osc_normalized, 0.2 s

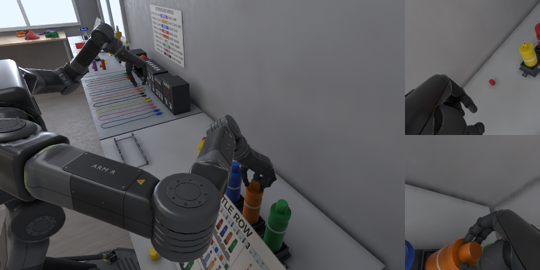R 521 -377 210, -1 -2 -100, 77 -63 1, 31, tips 14 23 124, 25 68 125, 5 70 125, -10 43 56, -22 42 51. L 452 237 371, 0 0 -100, -91 42 0, 8, tips 15 -30 125, 15 -63 126, 6 -43 75, -10 -40 66, -22 -39 59. Base. Camera 82 -684 732, 51 66 -56, 79 -62 -1

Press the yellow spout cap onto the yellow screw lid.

[0.002, 0.005, 0.056, 0.001, 0.002, 0.028, 0.19, 0.005, -0.033, 0.000, 0.000, 0.047, 0.000, 0.006, 0.035, 0.000, 0.001, -0.008, 0.026, -0.003, -0.003, 0.015, 0.000, 0.000, 0.000, 0.000, 0.000, 0.000, 0.83, 0.000, 0.000, 0.000, 0.000, 0.000, 0.000, 0.000, 0.000, 0.000, 0.000, 0.000, 0.000, 0.000, 0.000, 0.000, 0.000, 0.000, 0.000]
